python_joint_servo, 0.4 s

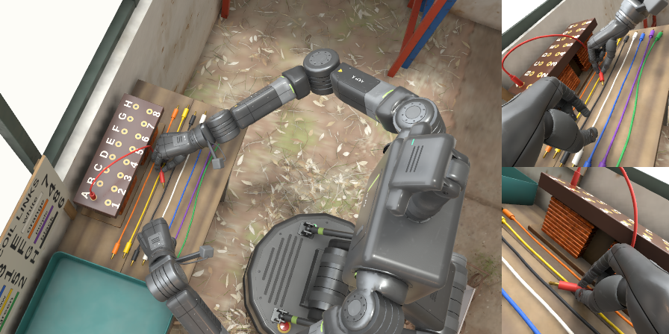R joints 57 31 -74 86 29 -29 51, 591 -34 21, 22 35 -91, 87 36 35, 0, tips 15 39 125, 16 56 126, 6 44 70, -10 40 62, -21 39 56. L joints 36 34 -24 101 67 -73 -10, 502 147 95, -4 -25 -97, -71 69 -14, 9, tips 15 -31 125, 15 -64 126, 6 -44 74, -10 -40 66, -21 -39 59. Torso joints 257. Base. Camera 341 439 1509, 1 -35 -94, -94 -32 10
right.servo_j([0.993, 0.549, -1.285, 1.504, 0.504, -0.509, 0.889])
right.gripper.move(0.000)
right.move_thumb(0.015, 0.039, 0.125)
right.move_index(0.016, 0.056, 0.126)
right.move_middle(0.006, 0.044, 0.070)
right.move_ring(-0.010, 0.040, 0.062)
right.move_little(-0.021, 0.039, 0.056)
left.servo_j([0.637, 0.592, -0.418, 1.763, 1.168, -1.282, -0.181])
left.gripper.move(0.009)
left.move_thumb(0.015, -0.031, 0.125)
left.move_index(0.015, -0.064, 0.126)
left.move_middle(0.006, -0.044, 0.074)
left.move_ring(-0.010, -0.040, 0.066)
left.move_little(-0.021, -0.039, 0.059)
torso.move(0.257)
base.move(0.000, 0.000, 0.000)

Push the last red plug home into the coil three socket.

right.servo_j([1.005, 0.560, -1.299, 1.525, 0.495, -0.518, 0.915])
right.move_thumb(0.016, 0.053, 0.120)
right.move_index(0.018, 0.042, 0.121)
right.move_middle(0.006, 0.044, 0.064)
right.move_ring(-0.010, 0.040, 0.058)
right.move_little(-0.021, 0.041, 0.052)
left.move_index(0.015, -0.065, 0.126)
left.move_middle(0.006, -0.043, 0.073)
left.move_ring(-0.010, -0.041, 0.065)
